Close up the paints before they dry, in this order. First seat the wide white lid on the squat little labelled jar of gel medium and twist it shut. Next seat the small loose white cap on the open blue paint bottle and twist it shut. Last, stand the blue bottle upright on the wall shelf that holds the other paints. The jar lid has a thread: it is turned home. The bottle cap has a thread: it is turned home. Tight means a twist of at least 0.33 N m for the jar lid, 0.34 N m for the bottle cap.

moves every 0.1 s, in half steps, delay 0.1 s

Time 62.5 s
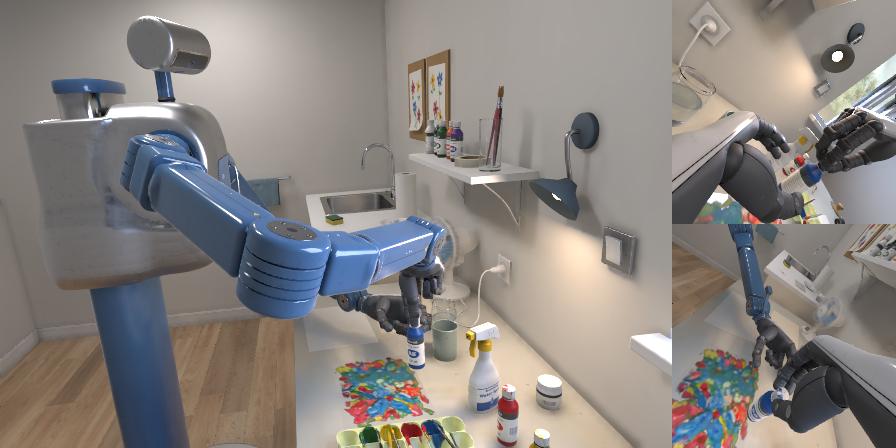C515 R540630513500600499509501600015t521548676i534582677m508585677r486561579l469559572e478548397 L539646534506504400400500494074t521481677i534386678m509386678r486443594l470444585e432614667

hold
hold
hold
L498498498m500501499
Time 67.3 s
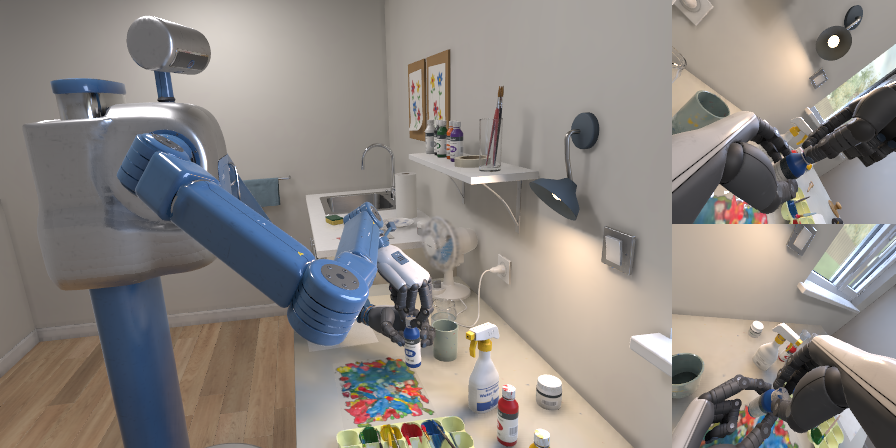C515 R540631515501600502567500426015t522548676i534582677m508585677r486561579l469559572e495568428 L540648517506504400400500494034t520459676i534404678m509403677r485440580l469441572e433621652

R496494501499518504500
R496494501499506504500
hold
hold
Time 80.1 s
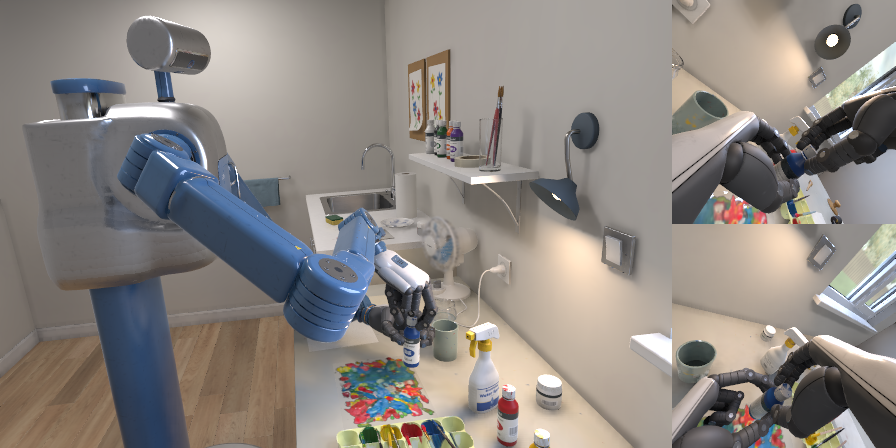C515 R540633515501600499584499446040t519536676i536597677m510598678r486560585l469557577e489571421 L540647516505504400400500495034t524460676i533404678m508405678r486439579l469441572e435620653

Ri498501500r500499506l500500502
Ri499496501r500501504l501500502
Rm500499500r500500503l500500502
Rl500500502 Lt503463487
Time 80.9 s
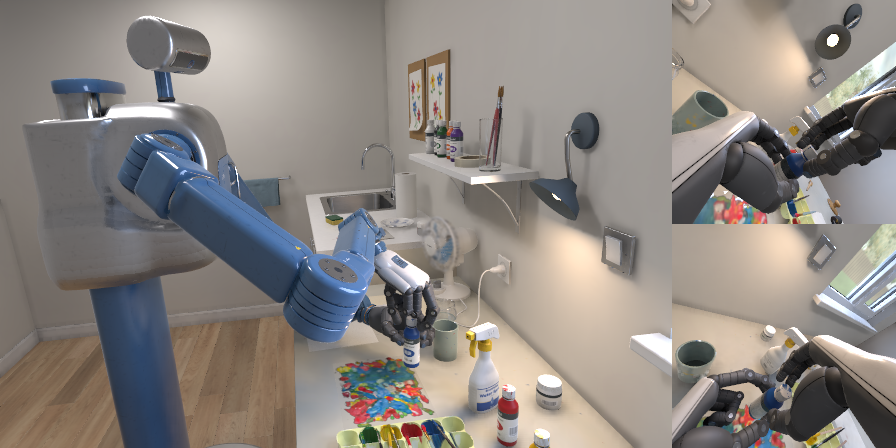C515 R540633514501600499584499446049t521531677i533601678m509602678r486557594l469557583e489571421 L540647516505504400400500495034t522460676i533405678m508405678r486439579l469441572e434620653

R498466500
R497448495500498500500
R496442482500494500500l500500501e502466477
R497446456500482500500e478456441 L500488508
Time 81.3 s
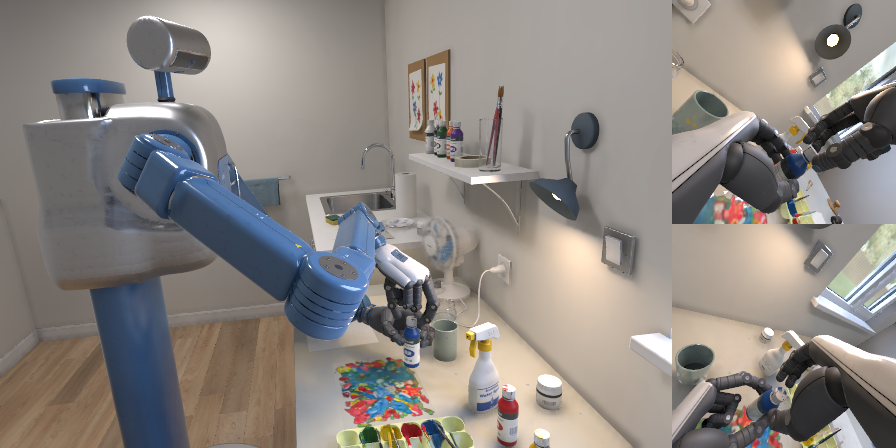C515 R540626514501600499585499447049t521531677i533601678m509602678r486557594l470556584e489567419 L540647516505504400400500495034t522460676i533405678m508405678r486439579l469441572e434620653

R498454421500470502500e436466403 L506472519500498500500
R497462394500462502500e394484380 L513448534500496500500
R497464382502458502500e367492378 L520426547500494500500t503463487i498522493m500515493
R498464380502458500500e361484385 L527406562500494498500
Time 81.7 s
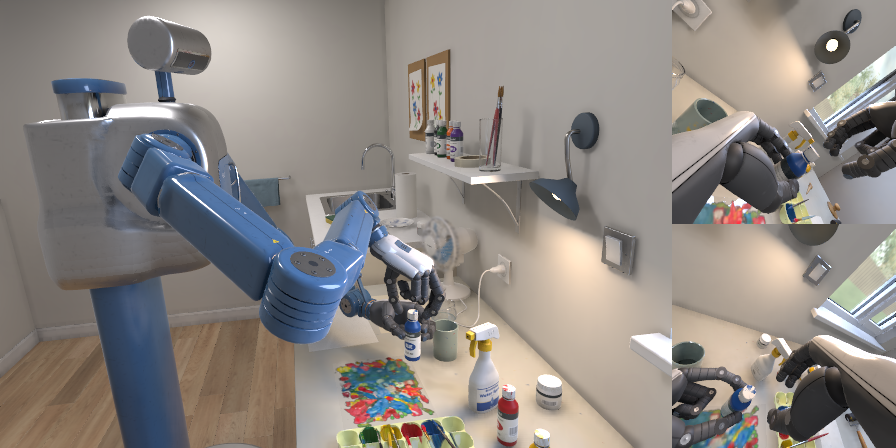C515 R539617497500600499594500467049t521531677i533601678m509602678r486557594l470556585e471562397 L542641521507504400400500493034t522460676i533405678m508405678r486439579l469441572e432619658

R499464382502458500500e363470399 L531394571500492498500
R500468396502464500500e381456416 L533390575498492498500
R499474423502472498500e414446440 L531390573498492498500
R498482449502482498500e448454464 L531388573498492498500
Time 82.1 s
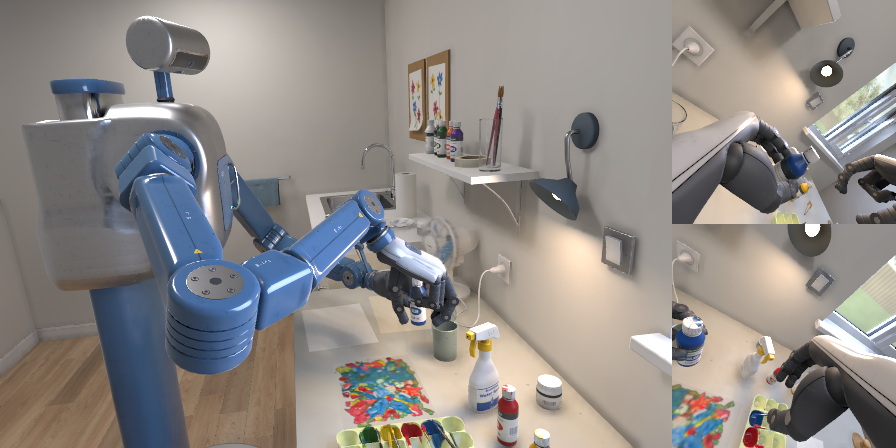C515 R539611475499600500600501494049t521531677i533601678m509602678r486557594l470556585e448553380 L548620535512504401401500488034t521460676i533405678m509404677r486439579l469441572e430615667

L529388572498490500500
R499496494 L526384568498486500500
L521384565498480498500
L517384562498476498500e468540451
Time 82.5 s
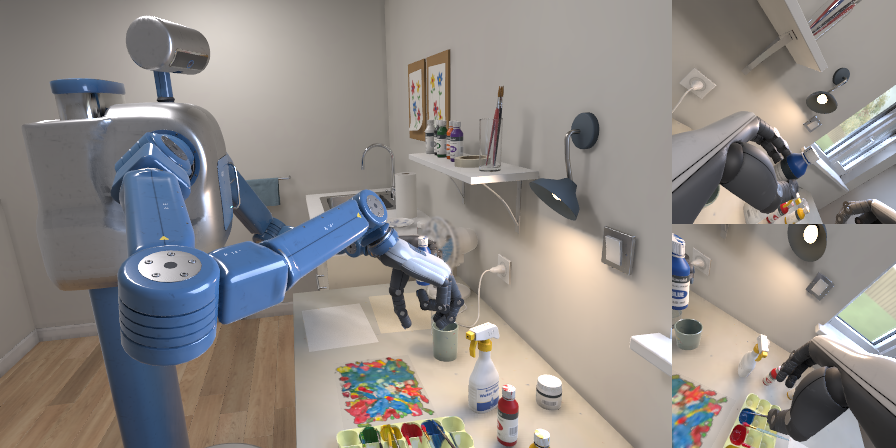C515 R540609471500600501600500500049t521531677i533601678m509602678r486557594l470556585e444550377 L555597550521505402402500479034t521460676i533405678m509404677r486439579l469441572e426616669

L514384560498472498500e477542437
R496498501 L514380560498470498500e492538432
L516380560498470498500
L516380560498472498500
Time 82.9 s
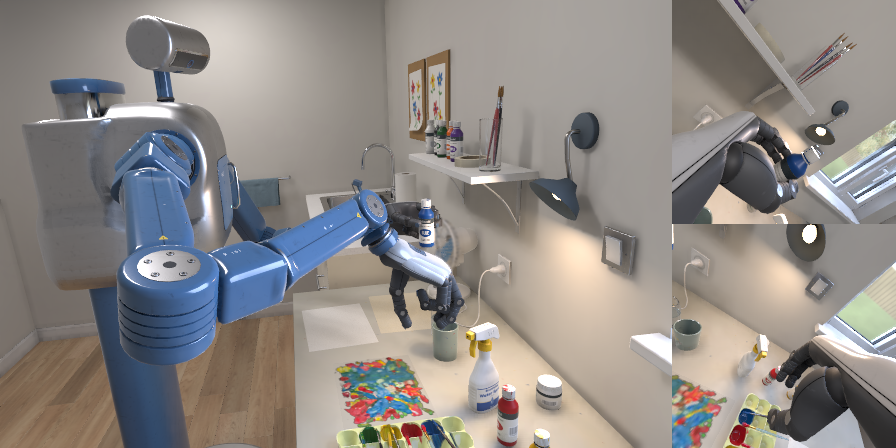C515 R539609470500600501600500499049t521531677i533601678m509602678r486557594l470556585e444550377 L559573563539504408408500461034t521460676i533405678m509404677r486439579l469441572e423623657

L518380560498472498500
L518380560500468498500e558506433
L522382557500464498500e570500423
L524386550500456498500e580498400
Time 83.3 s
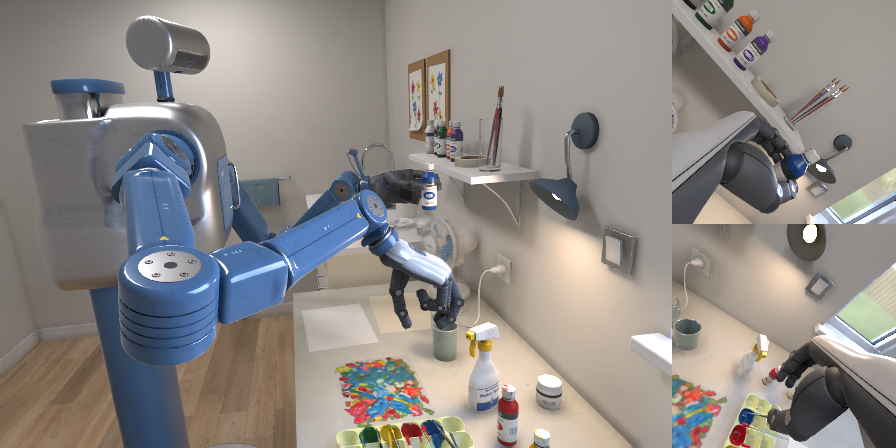C515 R540610471500600501600500500049t521531677i533601678m509602678r486557594l470556585e444550377 L564549576558504419418501442034t521460676i533405678m509404677r486439579l469441572e433624645

L527398544500446500500e584494371
L527412535500438500500e592480390
L532428526500434500500e597460425
L536442519500434498500e603444455
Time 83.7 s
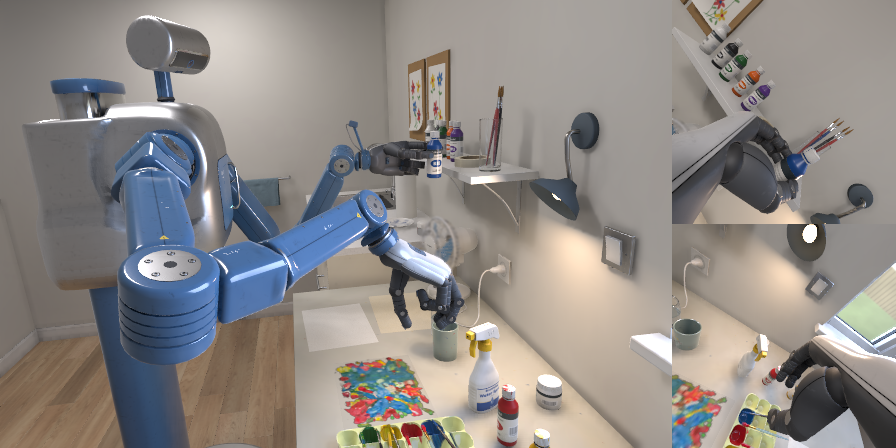C515 R540610470500600501600500499049t521531677i533601678m509602678r486557594l470556585e444550377 L571530587584504446446501416034t521460676i533405678m509404677r486439579l469441572e451620627

L556456513500446498500e600430492
L583478508500470498500e593418545
L593494506e573420571
L575508505e549438564
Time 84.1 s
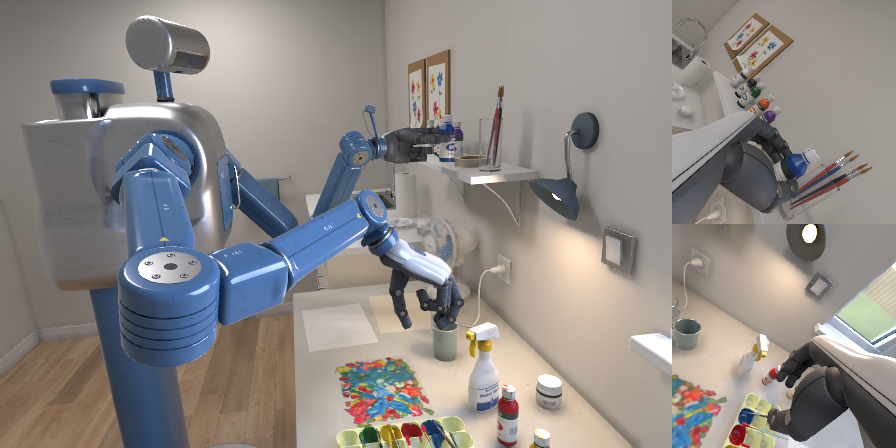C515 R540609470500600501600500499049t521531677i533601678m509602678r486557594l470556585e444550377 L586523591597503474474500403034t521460676i533405678m509404677r486439579l469441572e469605632

L543508502e528458539
Le514480518
L499498496
hold
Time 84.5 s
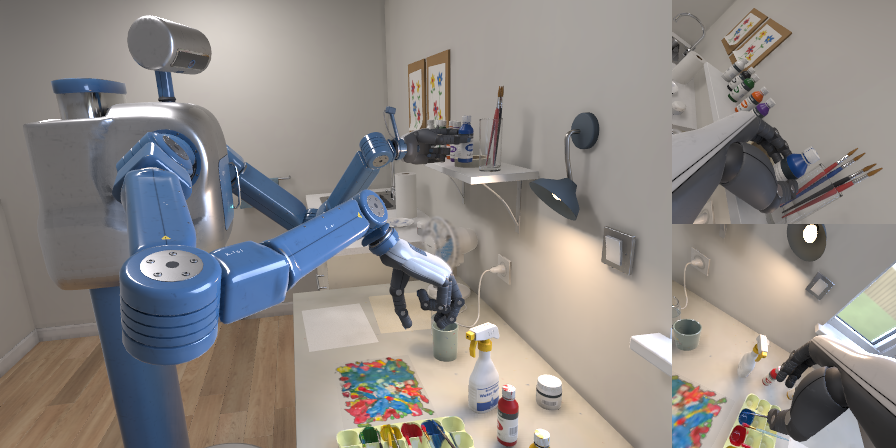C515 R540610471500600501600500499049t521531677i533601678m509602678r486557594l470556585e444550377 L594525591596503474474500403034t521460676i533405678m509404677r486439579l469441572e472600638

L498498500
hold
hold
L497500505t506464487
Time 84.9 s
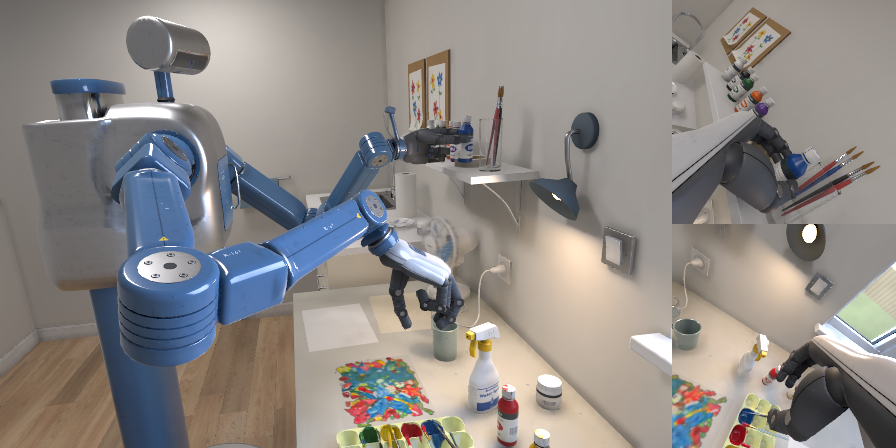C515 R540610470500600501600500499049t521531677i533601678m509602678r486557594l470556585e444550377 L594525591596503473473500404034t521460676i533405678m509404677r486439579l469441572e472600638

hold
hold
L498496502
L498496502500498500500
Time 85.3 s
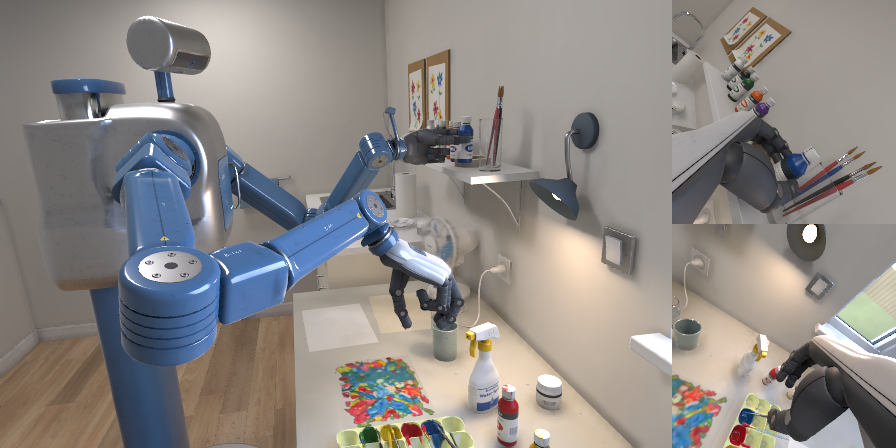C515 R540609471500600501600500499049t521531677i533601678m509602678r486557594l470556585e444550377 L594525591596503473473500404034t522460676i533405678m509404677r486439579l469441572e472600638

hold
L498502502
L499506504
L501508506
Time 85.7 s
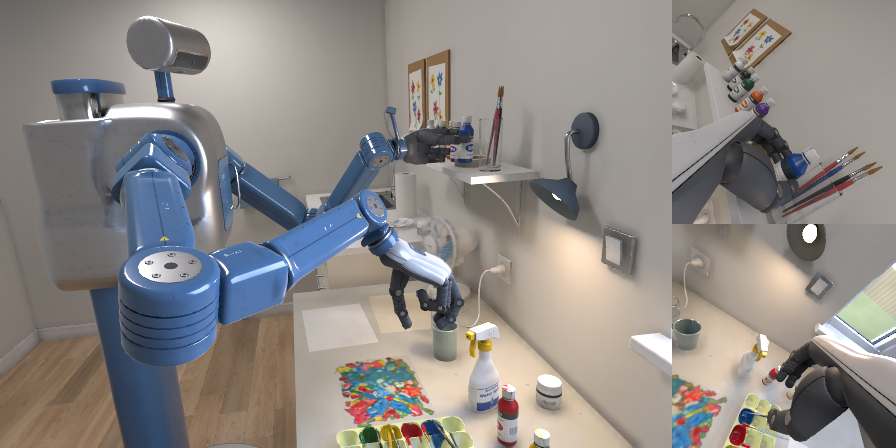C515 R540610470500600501600500499049t521531677i533601678m509602678r486557594l470556585e444550377 L595526591597503474474500403034t522460676i533405678m509404677r486439579l469441572e472601637

L501506506
L499508504
L496508503e497500507
L496508503
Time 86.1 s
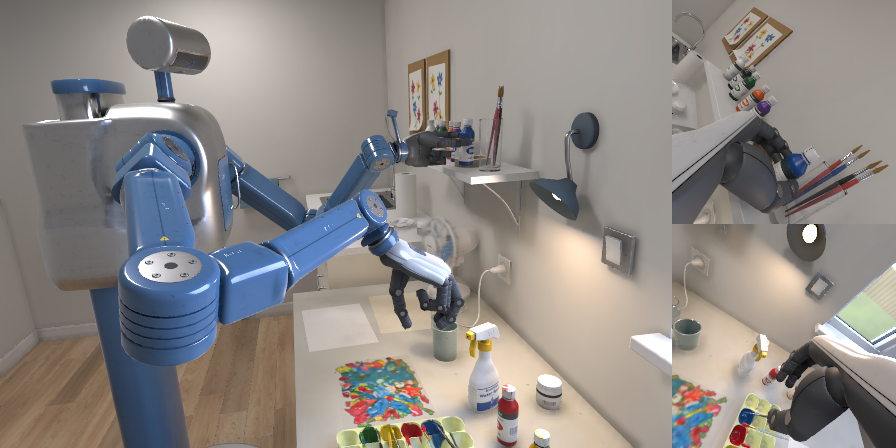C515 R540609471500600501600500499049t521531677i533601678m509602678r486557594l470556585e444550377 L595528591597503474474500403034t522460676i533405678m509404677r486439579l469441572e471601638

L496508503
L496510503
L496510503
L496508503
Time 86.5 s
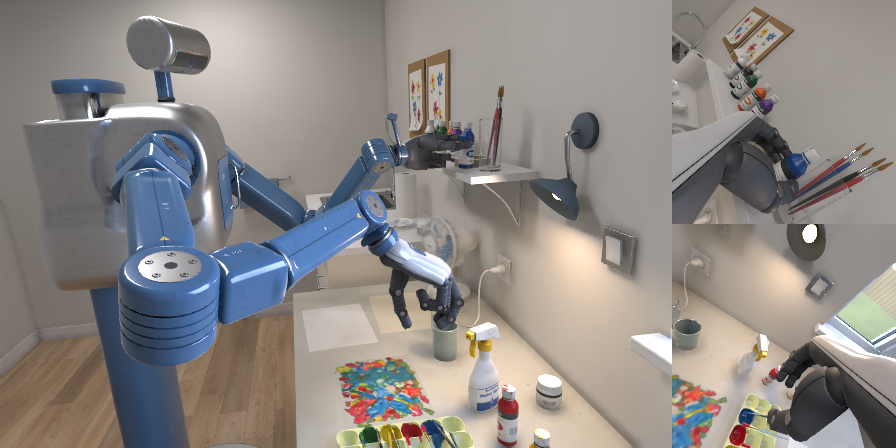C515 R540609471500600501600500499049t521531677i533601678m509602678r486557594l470556585e444550377 L595530592597503474474501403034t522460676i533405678m509404677r486439579l469441572e470602639

L496508503
L496510503
L498496502
hold
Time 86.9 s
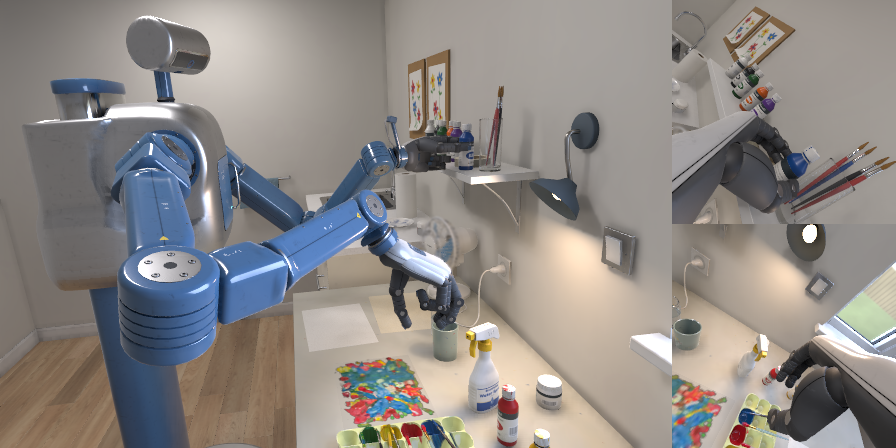C515 R539609471500600501600500499049t521531677i533601678m509602678r486557594l470556585e444550377 L595531592597502474474501403034t523460676i534405678m509404677r486439579l469441572e469603639

L500496500
hold
hold
hold
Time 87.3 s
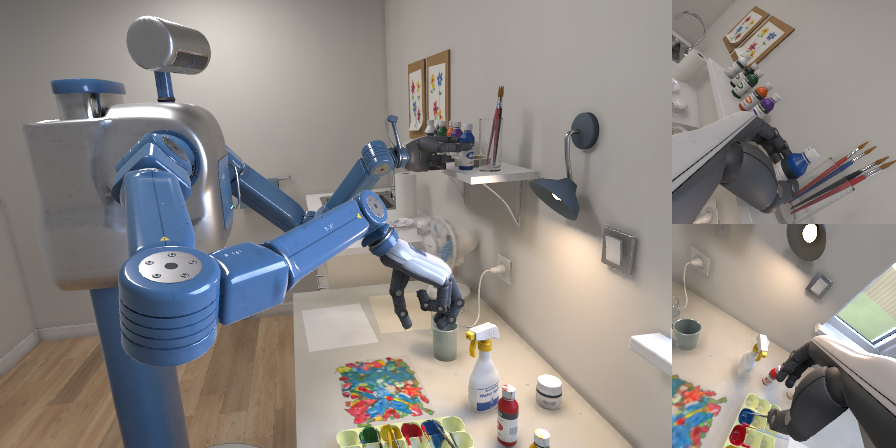C515 R540610470500600501600500499049t521531677i533601678m509602678r486557594l470556585e444550377 L595531592597503474474501403034t522460676i533405678m509404677r486439579l469441572e469603638

Lt502479494i499512496m499509497
Lt500498500i500501500m500501500
Lt500501500i500499500m500499500
hold
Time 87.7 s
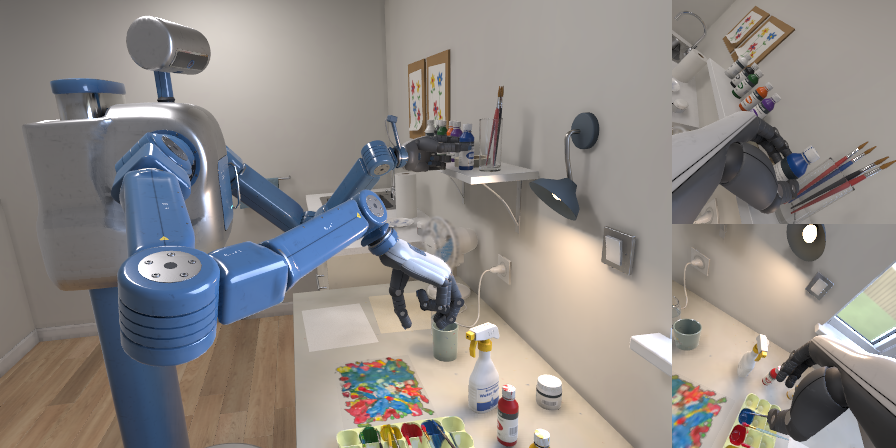C515 R540609470500600501600500499049t521531677i533601678m509602678r486557594l470556585e444550377 L595531592597503474474501403037t522462677i534404678m509403677r486439579l469441572e469603638

Lt500499500i500499500m500500499
Lt500500499m500499500
Lt500503500i500496500m500496500
Lt500509500i500492500m500491501r500500504l500500504
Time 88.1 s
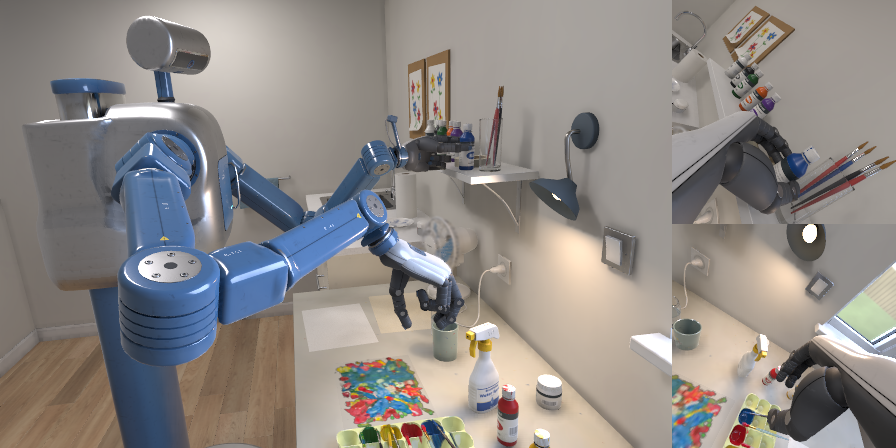C515 R540609470500600501600500499049t521531677i533601678m509602678r486557594l470556585e444550377 L595531592597503474474501403040t522463676i534402678m509401677r486439579l469441572e469603638

Lt500512500i500489500m500489500r500502505l500502505
Lt499511500i500491500m500490500r500503510l501503508
Li500496500m500495500r500501506l501501505
Lm500499500r500500505l500499504
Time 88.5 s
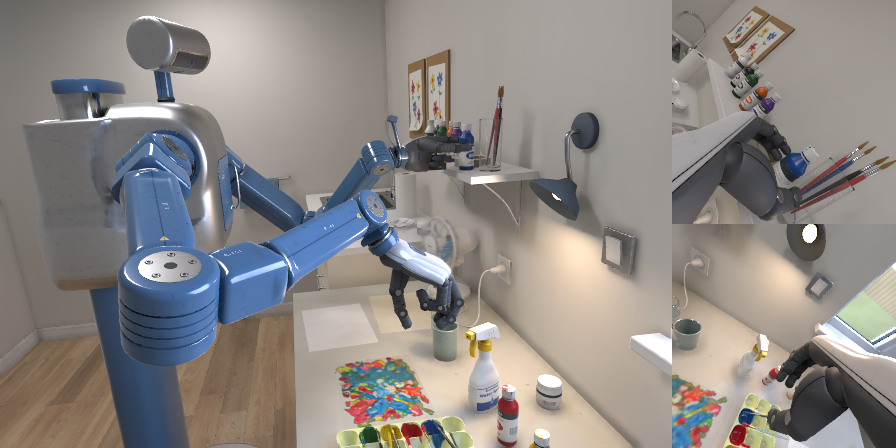C515 R540609470500600501600500499049t521531677i533601678m509602678r486557594l470556585e444550377 L595531591597503474474501403065t521476676i534390678m509389678r486442587l469444579e469603638

Lt500501500m500501500r500500503l500500502
Lr500500503l500500502
Lr500500503
Lr500501502l501500502
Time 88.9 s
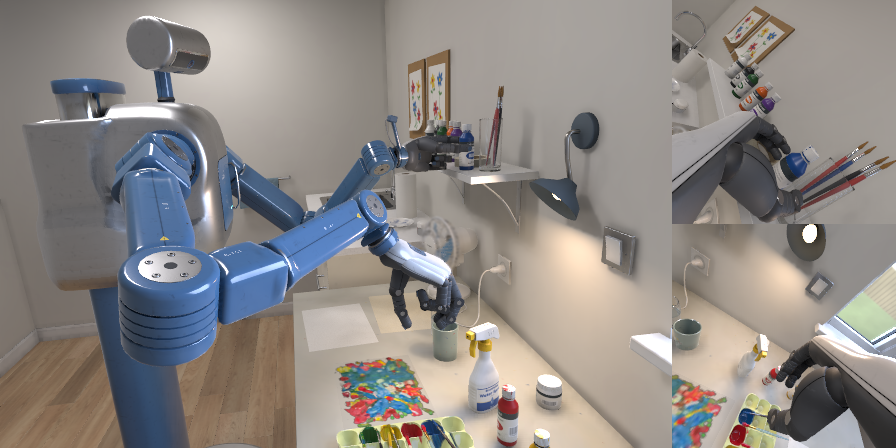C515 R540609470500600501600500499049t521531677i533601678m509602678r486557594l470556585e444550377 L595531591597503474474501403066t521477676i534390678m509389678r486442592l469443582e469603638

Ll501501501
Lr500501501l501501501
Ll501501501
hold
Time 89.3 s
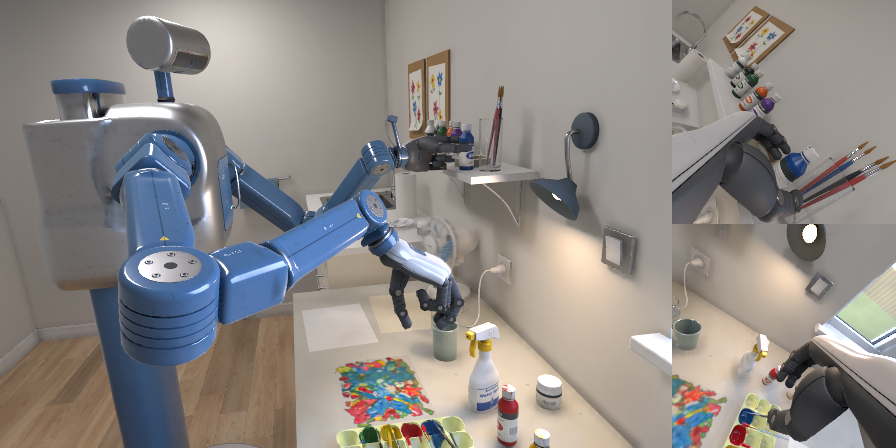C515 R540609470500600501600500499049t521531677i533601678m509602678r486557594l470556585e444550377 L595531592597503474474501403066t521477676i534390678m509389678r486443594l470444584e469603638

hold
hold
L489496504
L469496510
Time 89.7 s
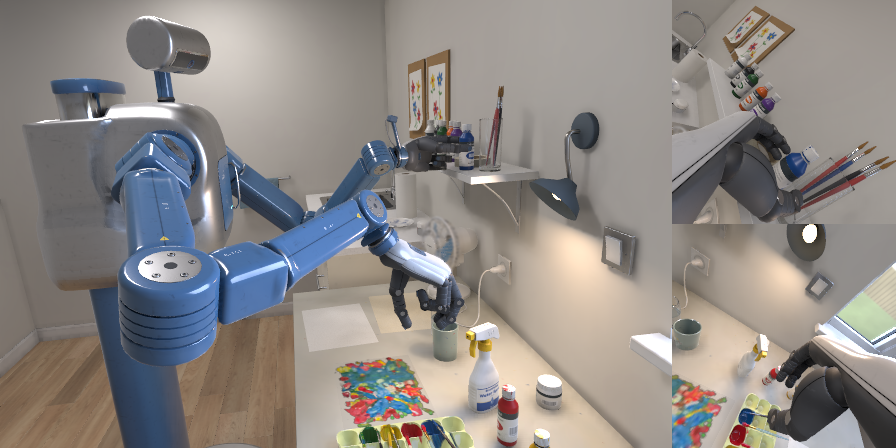C515 R540609470500600501600500499049t521531677i533601678m509602678r486557594l470556585e444550377 L595531592597503474474501403066t521477676i534390678m509389678r486443594l470445585e469603638

L450494514e483510516
L438492517e478512521
L428490517e476514521
L415488515e471518518
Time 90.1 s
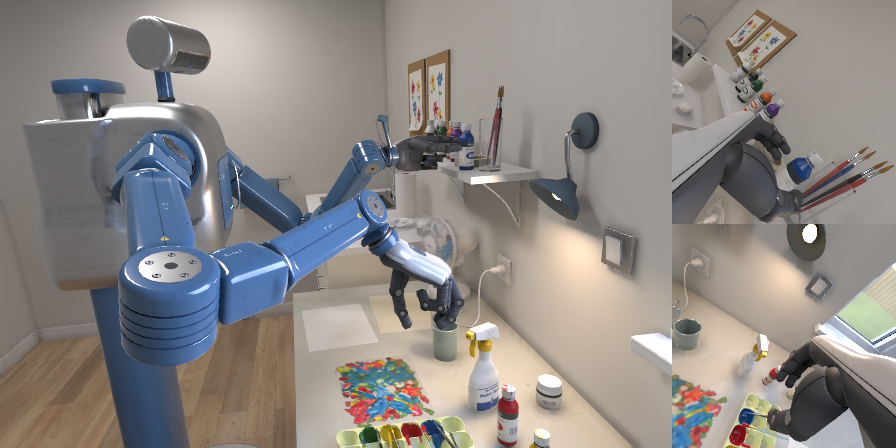C515 R540609471500600501600500500049t521531677i533601678m509602678r486557594l470556585e444550377 L585530594597503474474500403066t521477676i534390678m509389678r486443594l470445585e464606642

L413488513e473518516
L427488511e478512513
L451492508
hold
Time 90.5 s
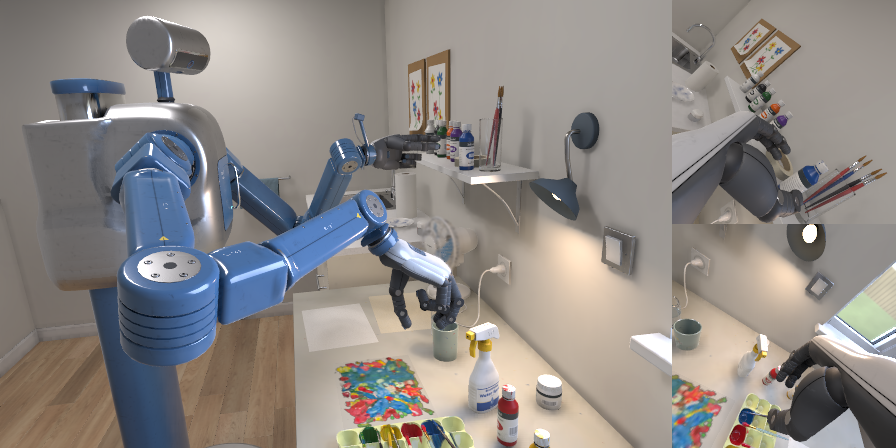C515 R539609470500600501600500499049t521531677i533601678m509602678r486557594l470556585e444550377 L569528596597503474474500403066t521477676i534390678m509389678r486443594l470445585e459609645

L495498503
hold
hold
hold
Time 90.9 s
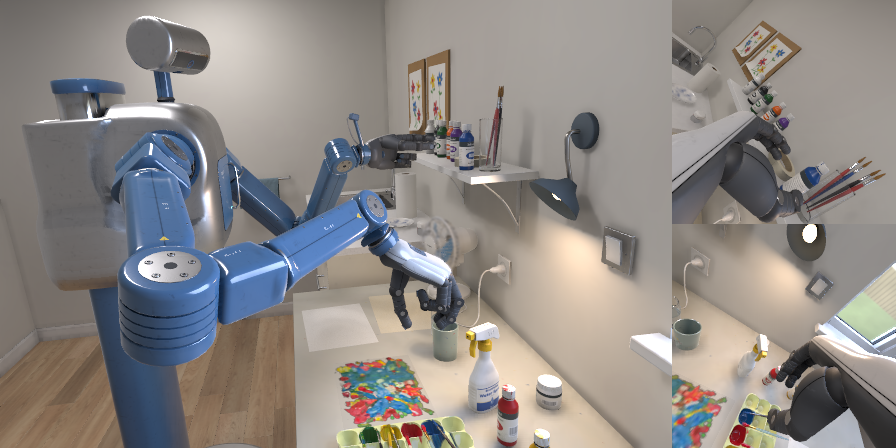C515 R540610470500600501600500499049t521531677i533601678m509602678r486557594l470556585e444550377 L568528596597503474474500403066t521477676i534390678m509389678r486443594l470445585e459609645

L495496503
L494494501
hold
L496496501
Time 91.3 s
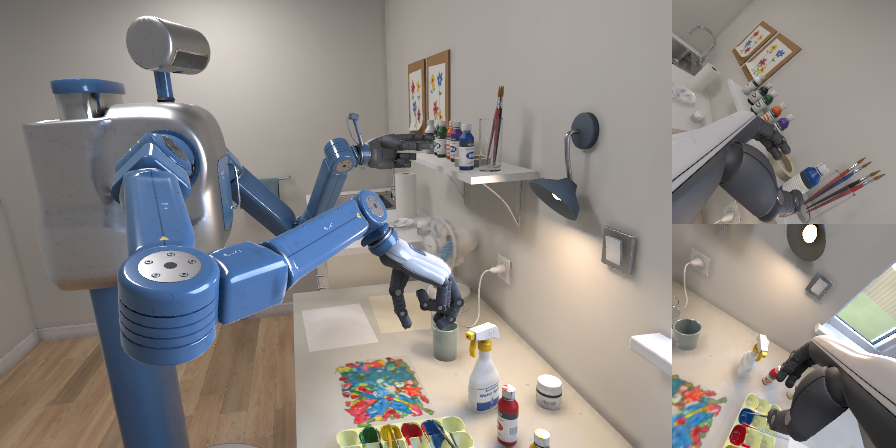C515 R539609471500600501600500499049t521531677i533601678m509602678r486557594l470556585e444550377 L568528596597503474474500403066t521477676i534390678m509389678r486443594l470445585e459609645

hold
hold
hold
hold
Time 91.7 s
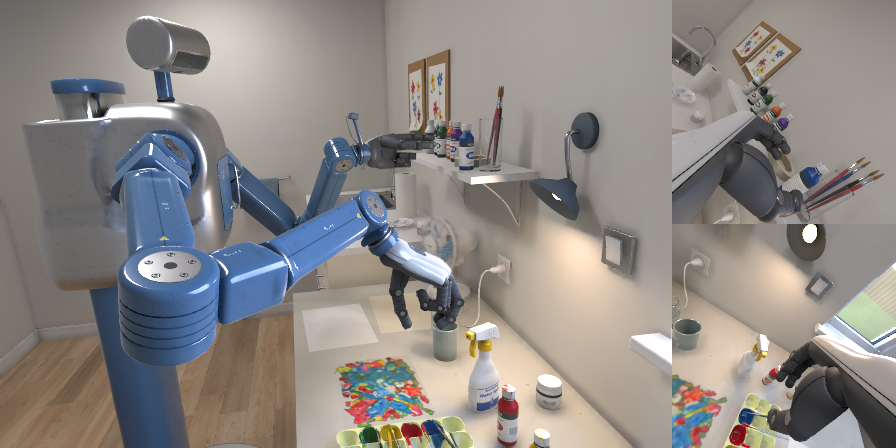C515 R540609470500600501600500499049t521531677i533601678m509602678r486557594l470556585e444550377 L568527596597503474474500403066t521477676i534390678m509389678r486443594l470445585e459609645

hold
hold
hold
hold
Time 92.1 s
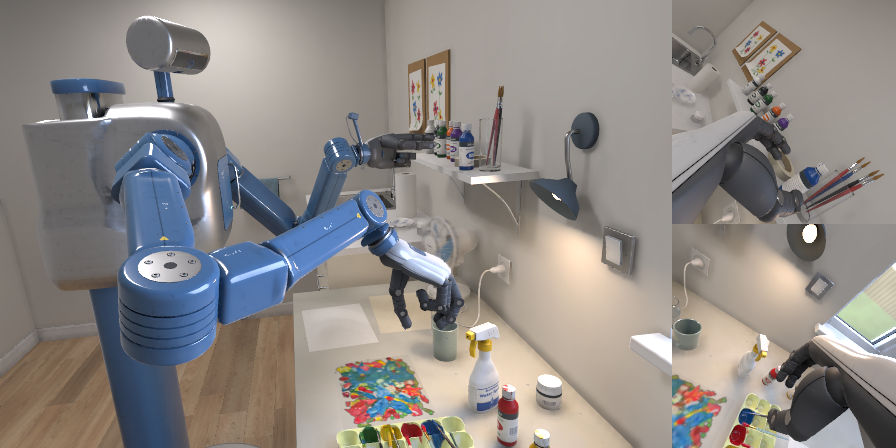C515 R540609470500600501600500499049t521531677i533601678m509602678r486557594l470556585e444550377 L568527596597503474474500403066t521477676i534390678m509389678r486443594l470445585e459609645

hold
hold
hold
hold
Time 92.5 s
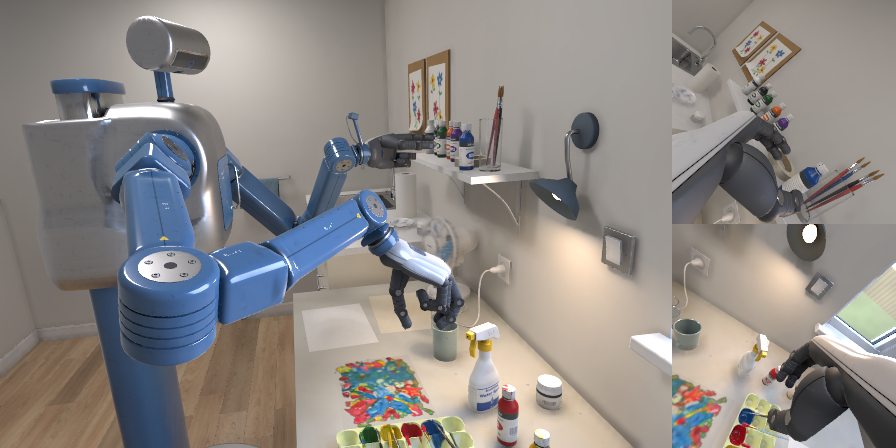C515 R540609470500600501600500499049t521531677i533601678m509602678r486557594l470556585e444550377 L568527596597503474474500403066t521477676i534390678m509389678r486443594l470445585e459609645

hold
hold
hold
hold
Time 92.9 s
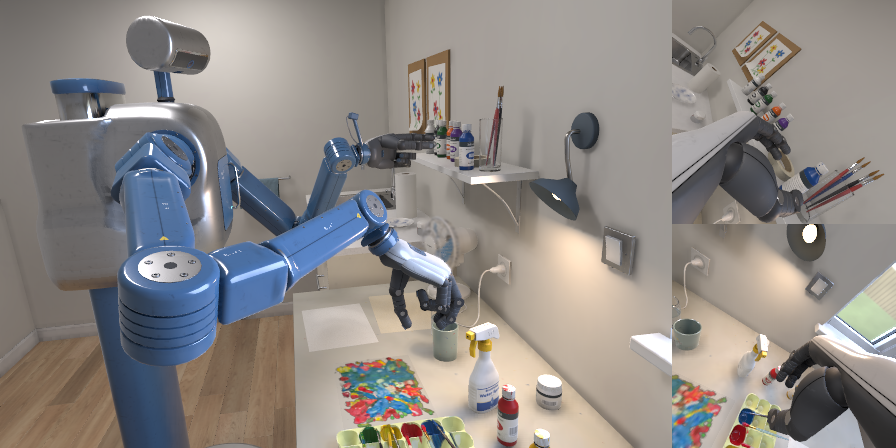C515 R540609470500600501600500499049t521531677i533601678m509602678r486557594l470556585e444550377 L568527596597503474474500403066t521477676i534390678m509389678r486443594l470445585e459609645

done
